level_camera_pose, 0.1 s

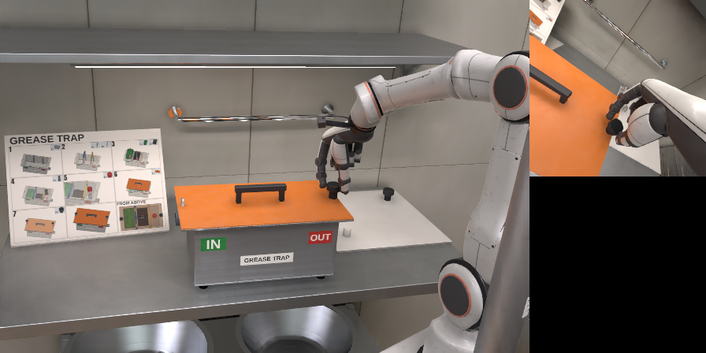R 202 537 1276, 0 100 1, -22 -1 98, 6, tips -2 46 177, 42 83 177, 9 64 99, -14 59 88, -31 57 79. Base. Camera 761, 2 38 92, 100 -5 0
R550634569500600501478499598006t500500500i500500500m500500500r500500500l500500500 B500500500

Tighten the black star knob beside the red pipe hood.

R550634569500600501478499598000t511508500i495493498
